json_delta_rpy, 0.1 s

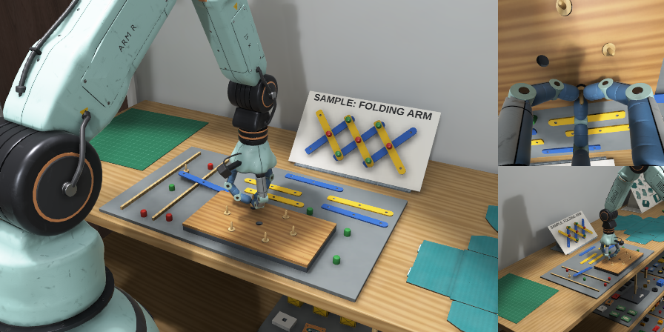R 452 -30 43, -1 0 -100, 65 76 0, 8, tips 0 -12 133, 11 6 134, -10 6 134. Base. Camera -335 -472 618, 76 44 -47, 49 -87 -1

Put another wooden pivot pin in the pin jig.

{"arm": {"position": {"x": 0.4, "y": -0.1, "z": -2.3}, "grip": 0.00}}
